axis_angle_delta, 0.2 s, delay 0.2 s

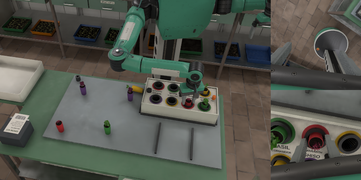R 597 -91 113, 0 0 -100, 0 -100 0, 42. L 398 332 338, 0 0 -100, 0 -100 0, 110. Base. Camera 1403 -512 1110, -68 12 -73, 17 99 1

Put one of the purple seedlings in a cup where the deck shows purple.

right position: -0.1 0.0 2.3; rotation: 0.86 0.51 0.01 0.1
left position: 0.0 0.0 0.0
base: 0.0 0.0 0.0
